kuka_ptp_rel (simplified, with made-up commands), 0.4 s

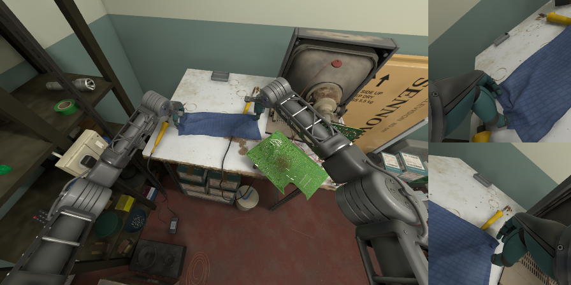R joints 81 15 -75 53 52 -66 41, 764 -113 817, -1 -1 -100, 100 -3 -1, 37, tips 15 21 124, 21 72 125, 4 73 125, -12 73 122. L joints 53 27 -37 72 33 -70 21, 726 250 767, 3 0 -100, -100 3 -3, 51, tips 15 -12 125, 21 -78 126, 4 -79 125, -13 -79 121. Torso joints 167. Base. Head 8 55. Camera 232 10 1320, 57 8 -82, 14 -99 0

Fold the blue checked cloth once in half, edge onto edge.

R: PTP_REL {A1 0.02, A2 -0.05, A3 0.01, A4 -0.10, A5 0.01, A6 0.03, A7 -0.05}
R: GRIP(36.2)
L: PTP_REL {A1 -0.49, A2 0.00, A3 -0.12, A4 1.55, A5 -1.85, A6 -1.88, A7 3.35}
L: GRIP(69.2)
L: SET_thumb({thumb_x 0.0, thumb_y 7.0, thumb_z -0.3})
L: SET_index({index_x 0.0, index_y -6.3, index_z 0.0})
L: SET_middle({middle_x 0.0, middle_y -5.6, middle_z 0.0})
L: SET_ring({ring_x 0.0, ring_y -6.4, ring_z 0.0})
